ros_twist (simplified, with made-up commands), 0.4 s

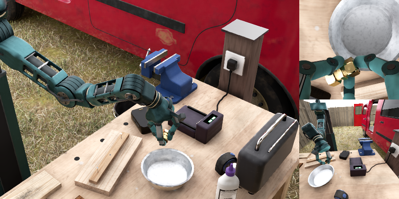R 717 101 1056, 17 2 -99, -60 -79 -12, 19, tips 0 -17 152, 15 9 152, -16 9 151. Camera 1209 -797 1980, -42 68 -60, 85 53 0

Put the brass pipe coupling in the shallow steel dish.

twist: {linear: {x: 0.066, y: -0.095, z: -0.069}, angular: {x: 0.02, y: -0.08, z: -0.15}}
gripper: {position: 0.004}
thumb: {thumb_x: 0.000, thumb_y: 0.000, thumb_z: 0.000}
index: {index_x: 0.000, index_y: 0.000, index_z: 0.000}
middle: {middle_x: 0.000, middle_y: 0.000, middle_z: 0.000}
